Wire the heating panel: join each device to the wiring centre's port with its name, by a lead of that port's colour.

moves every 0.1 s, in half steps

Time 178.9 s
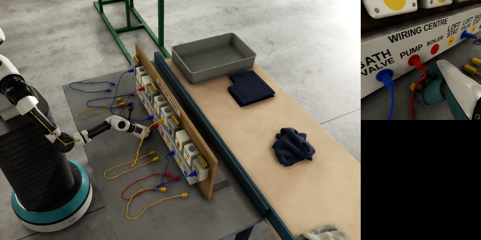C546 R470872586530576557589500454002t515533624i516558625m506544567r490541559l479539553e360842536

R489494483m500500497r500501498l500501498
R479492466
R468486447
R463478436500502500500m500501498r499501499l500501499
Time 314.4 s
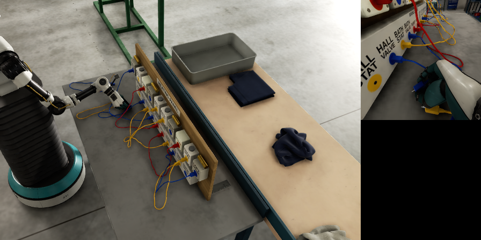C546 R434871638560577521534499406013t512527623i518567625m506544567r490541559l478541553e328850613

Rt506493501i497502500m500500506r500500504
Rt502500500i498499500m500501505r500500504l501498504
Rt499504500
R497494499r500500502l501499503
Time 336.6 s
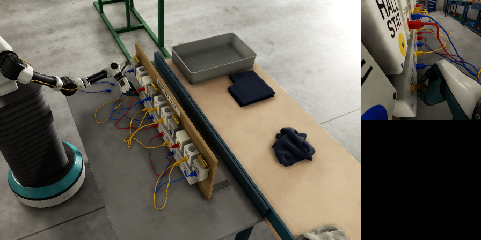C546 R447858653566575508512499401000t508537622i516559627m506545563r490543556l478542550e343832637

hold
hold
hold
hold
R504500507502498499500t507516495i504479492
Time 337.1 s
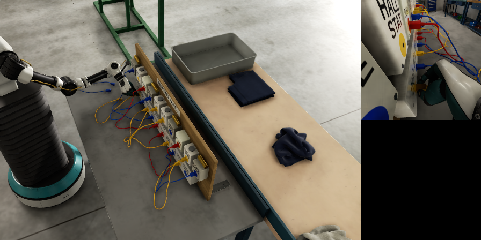C546 R447858653566575508512500401000t507538622i516559627m506545563r490543556l478542550e343832637

R499498503t500501500i500499500
R498498501t500498500i499502500
R496498497500498500500t500496500i498504500
R493500492499486503500t503489500i498510498m500500502r500499502l500499501
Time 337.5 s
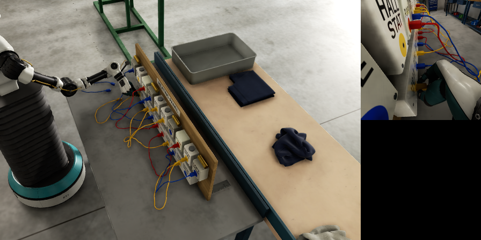C546 R447858653566575509513500401003t506535622i516562627m506545563r490543556l478542550e342833636

R490498490499472503500t506487502i498509498m500501504r501496504l501498505
R490494490499464503500t506493502i499505499m500500505r500499505l500499504
R490494490499466503500t505498502i500500499m500498508r500499503l501498504
R489494492499478503500i500498500m500498506r500501505l501499504
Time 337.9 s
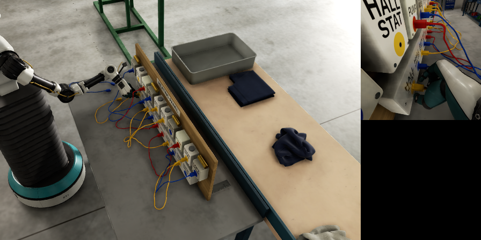C546 R445858652561576522533500406017t513525624i515570625m506544569r490541560l478540555e339840628

R487496493500490500500i500498500l501499504
R490496499m500500502
R493498499t501500500m500500502r500500502
Rl500500501
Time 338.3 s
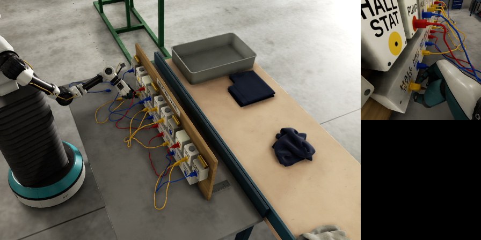C546 R444858651560576524537500407015t514525625i515569625m507543573r490541565l479539559e337842625

Rr500499501
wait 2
R488496495
R478498489
R477498487
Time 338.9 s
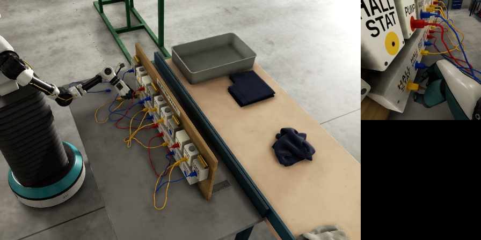C546 R442858650560576524537500407015t515526625i515568625m507543574r490540566l479539560e336843624

R484498491t500506500i500495500
hold
Rt500506500i500494500
R499496503t500505500i500494500
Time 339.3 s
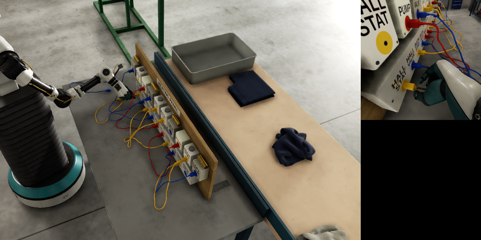C546 R440859649560576524537500407007t515531625i515564626m507543574r490540566l479539560e335844623

Rt500505500i501494500
Rt500505500i501494500
Rt500505500i501494500
Ri501494500
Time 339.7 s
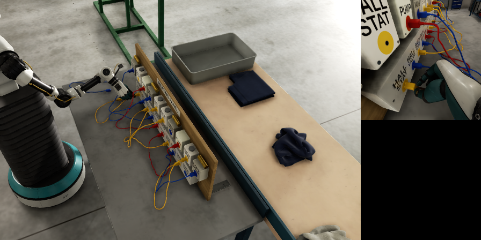C546 R441858649560576524537500407000t515536625i516556626m507543574r490540566l479539560e335844623

Rt500500499i501494499
Rt501508498i501493498
R499498498t501518494i502484494m500500498r500500498l500501498
Rt502527490i504476489m500500497r500500497l501500497
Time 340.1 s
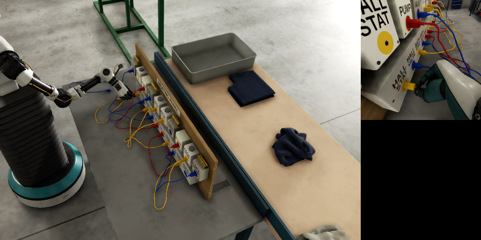C546 R441858649560576524537500407000t515537625i516553626m507543573r490540565l478539558e335844623

Rt503529488i505474487m500500497l501501497
Rm500500497r500500497l501501497
Ri505474487m500500497r500500497
Rm500500497l500500498
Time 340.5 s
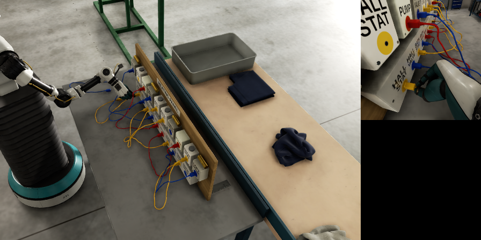C546 R441858649560576524537500407000t515538625i517553626m507543569r490540561l479540555e335844623

R498498501500504500500m500500497r500500497l500500498
R497498504500512500500
R499496507500516500500m500500497r500501497l500501498
R502496508500518500500
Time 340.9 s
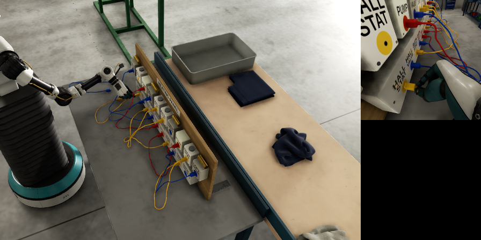C546 R441859649561577520530500405000t514538625i516553626m507543566r491541558l479541553e336843626

R503494510500514500500t503525490i504476489m500500497l500501498
R504496511500510500500t504528488i505474487m500501498r499501499
R505496509l500501499
Rm500501499r499501499
